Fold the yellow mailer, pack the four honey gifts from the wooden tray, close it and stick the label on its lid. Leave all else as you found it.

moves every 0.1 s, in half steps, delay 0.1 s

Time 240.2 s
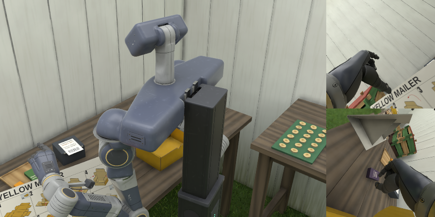C530 R461744578469593521434495425008t515530624i515562626m506544574r490541566l479539560e556723557 L400689488446554565518583447072t515512623i515394623m506456575r490460566l479461560e474734472

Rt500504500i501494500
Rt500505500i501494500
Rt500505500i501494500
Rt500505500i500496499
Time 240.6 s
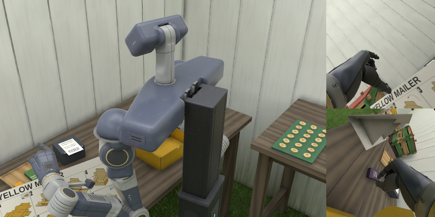C530 R461744578469593521434495425000t515535625i516555626m506543574r490541566l479539560e556723557 L400689488446554565518583447072t515512623i515394623m506456575r490460566l479461560e474734472

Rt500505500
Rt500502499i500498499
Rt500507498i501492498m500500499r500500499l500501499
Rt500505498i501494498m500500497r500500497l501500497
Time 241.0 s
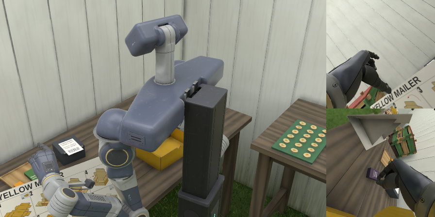C530 R461744578469593521434495425000t515539625i517552625m506543574r490541566l479539560e556723557 L400689488446554565518583447072t515512623i515394623m506456575r490460566l479461560e474734472

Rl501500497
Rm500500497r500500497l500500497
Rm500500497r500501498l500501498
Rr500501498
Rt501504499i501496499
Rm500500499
